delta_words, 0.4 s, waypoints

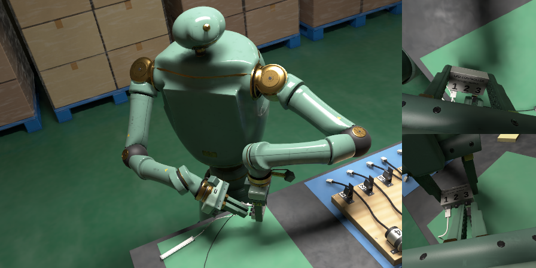R -11 931 872, 82 52 -25, -30 2 -95, 9. L 45 934 875, -4 100 -1, -30 -2 -95, 59. Camera 1011, -9 58 81, 99 15 0

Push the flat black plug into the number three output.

R away 1 tipnear 3 tipleft 1 close 9 L left 3 away 1 cw 1 tipleft 1 close 10
